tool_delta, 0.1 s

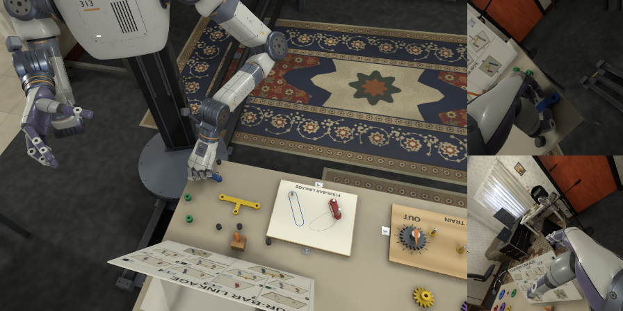R -390 518 437, 86 21 -47, -50 7 -87, 96, tips 15 -12 123, 21 106 124, 4 106 125, -13 107 122, -28 104 102. L -200 951 606, 1 100 0, 51 0 86, 13, tips 17 -27 106, 17 -67 107, 6 -43 74, -10 -40 66, -21 -39 60. Base. Camera 949, -8 82 57, 99 10 0

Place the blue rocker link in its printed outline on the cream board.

R500500500 L501500504500500500501t500500500i500500500m500500500l500500500
